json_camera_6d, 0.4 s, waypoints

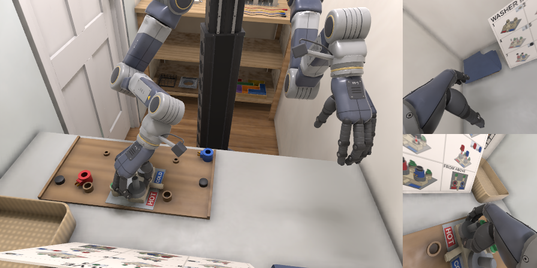R -174 145 741, -3 75 66, -81 37 -45, 38, tips 12 20 124, 25 72 125, 7 73 125, -10 43 56, -22 41 51. L 282 14 602, -5 75 65, -14 -65 74, 96, tips 15 12 123, 21 -106 124, 4 -106 125, -13 -107 122, -28 -104 102. Base. Camera 657, 4 -74 -67
{"right": {"position": [-0.174, 0.145, 0.741], "rotation": [0.582, 0.551, -0.597, -0.812, 0.368, -0.453], "gripper": 0.038, "thumb": [0.012, 0.020, 0.124], "index": [0.025, 0.072, 0.125], "middle": [0.007, 0.073, 0.125], "ring": [-0.010, 0.043, 0.056], "little": [-0.022, 0.041, 0.051]}, "left": {"position": [0.282, 0.014, 0.602], "rotation": [-0.988, 0.057, -0.142, -0.145, -0.653, 0.743], "gripper": 0.096, "thumb": [0.015, 0.012, 0.123], "index": [0.021, -0.106, 0.124], "middle": [0.004, -0.106, 0.125], "ring": [-0.013, -0.107, 0.122], "little": [-0.028, -0.104, 0.102]}, "base": [0.000, 0.000, 0.000]}

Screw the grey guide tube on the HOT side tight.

{"right": {"position": [-0.173, 0.145, 0.743], "rotation": [0.560, 0.566, -0.605, -0.828, 0.358, -0.432], "gripper": 0.041, "thumb": [0.012, 0.017, 0.124], "index": [0.025, 0.075, 0.125], "middle": [0.007, 0.075, 0.125], "ring": [-0.010, 0.044, 0.055], "little": [-0.022, 0.041, 0.050]}, "left": {"position": [0.282, 0.014, 0.602], "rotation": [-0.988, 0.057, -0.142, -0.145, -0.654, 0.743], "gripper": 0.096, "thumb": [0.015, 0.012, 0.123], "index": [0.021, -0.106, 0.124], "middle": [0.004, -0.106, 0.125], "ring": [-0.013, -0.107, 0.122], "little": [-0.028, -0.104, 0.102]}, "base": [0.000, 0.000, 0.000]}
